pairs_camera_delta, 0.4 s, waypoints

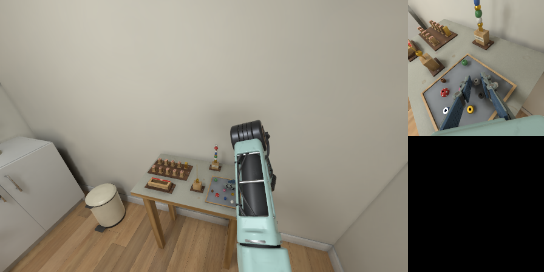R 149 285 923, -49 29 82, 76 -33 56, 28. Base. Camera 754, 0 -85 -52

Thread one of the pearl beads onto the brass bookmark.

position x=+0 y=+2 z=+1 rotation rx=-0.4 ry=-0.5 rz=-0.4 grip=-14 | base forward=+0 left=+0 turn_left=+0.0
